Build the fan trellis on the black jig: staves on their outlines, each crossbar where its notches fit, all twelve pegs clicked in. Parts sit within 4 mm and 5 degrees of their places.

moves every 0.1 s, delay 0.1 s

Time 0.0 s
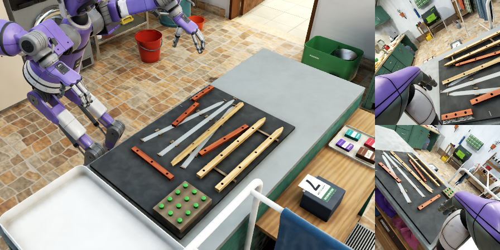C541 R404694505500600500592500461096t515488623i521606624m504606625r487607622e310646533 L502690587500600500408500539096t515512623i521394624m504394625r487393622e475671667

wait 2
Ri501500500r500489501
Ri502500500m501500500r500458494
Ri502500500m502500500r502437467
Rm502500500r503449447
Rr502478457
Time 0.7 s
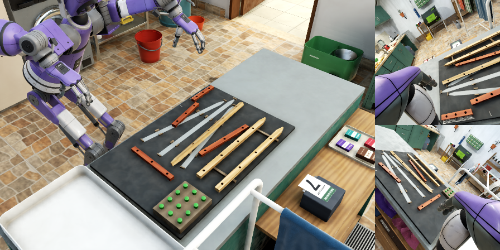C541 R404694505500600500592500461096t515488623i523605624m505606625r488550603e310646533 L502690587500600500408500539096t515512623i521394624m504394625r487393622e475671667

Rr501496479
Rr500499493
Ri501498501r500500495
Rt500506501i500491501m500494500 L501501508500501500500
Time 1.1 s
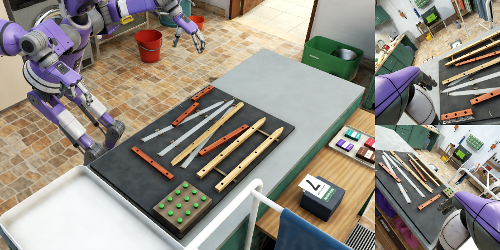C541 R404694505500600500592500461096t515488623i523606624m506606625r490539569e310646533 L502690587500600500408500539096t515512623i521394624m504394625r487393622e475671667

Rt500511501i500486501m500488500 L502502520500502500500
Rt500511501i500488500m500488500 L503502532500503500500
Rt500512500i500490500m500488500 L503502539500503500500
Rt500513500i500489500m500488500 L504503545500504500500
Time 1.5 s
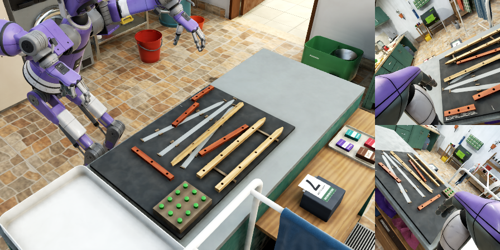C541 R404694505500600500592500461079t515499624i523591625m506594625r490540566e310646533 L502691597500600500409500542096t515512623i521394624m504394625r487393622e474674679

Rt500513500i500489500m500488500 L505504550500504501500
Rt500513500i500489500m500488500 L505505555500505501500e484509552
Rt500511500i500488500m500488500 L505504557500505500500
Rt500510500i500495500m500489500 L505504556501505500500
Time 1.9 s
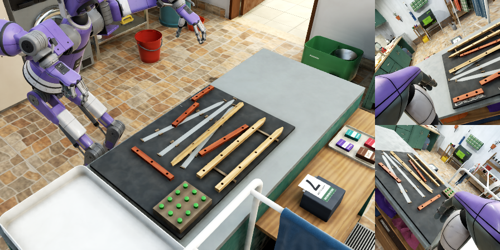C541 R404694505500600500592500461048t515515624i523577626m506579625r490540566e310646533 L504693618500600499412501548096t515512623i521394624m504394625r487393622e467678700

Rt500507500i500495500m500495500 L505505553501504501500
Rt500502500m500496500 L505504550500504501500
Rt500499500i500498500m500499500 L504503547500504500500
Rt500504499i500496499m500496499r500500499 L504503542500504500500
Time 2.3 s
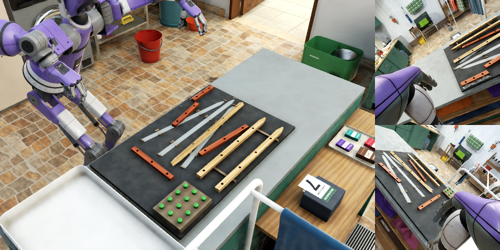C541 R404694505500600500592500461034t515522624i523571626m506571625r490540566e310646533 L506695641500600500416500554096t515512623i521394624m504394625r487393622e457682716

Rt500502500i500499500m500499500r501500500 L504503539500503501500
Rt500504499i500497499m500498499r500500499 L504503537500503501500
Rt500500501i500501500m500501500r500500501 L503503533501503500500
L503503530
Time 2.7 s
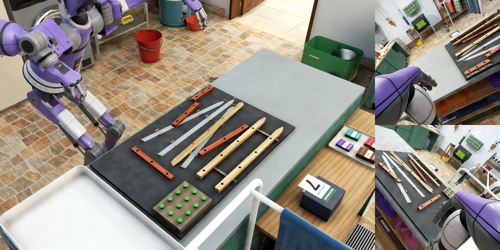C541 R404694505500600500592500461028t515525624i523568625m506568625r490540565e310646533 L507696657500600500419500558096t515512623i521394624m504394625r487393622e448684725

L502502526500502500500
L502501523500502500500
L502501520500502500500
L501501513
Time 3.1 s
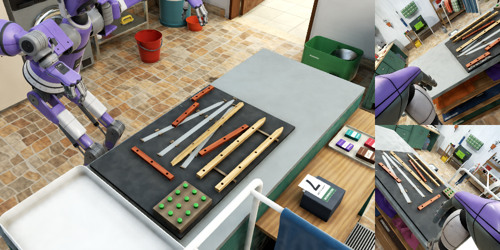C541 R404694505500600500592500461030t515524625i523569625m506569625r490540567e310646533 L507697668500600500420500561096t515512623i521394624m504394625r487393622e442684729

hold
hold
hold
hold
R501501499501500499500
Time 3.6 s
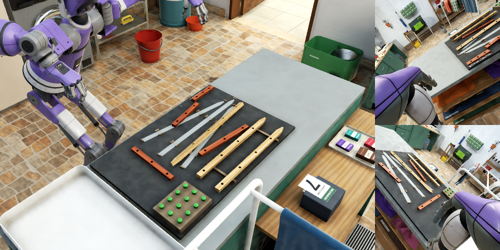C541 R404694505500600500592500461030t515524625i523569625m506570625r490540567e310646533 L507697670500600500421500561096t515512623i521394624m504394625r487393622e441684729

R502503497502501499500e500507494
R503505494503502498500e500513489 L500500500
R504506492504503497500e500517486
R506508491506503497500e501520482
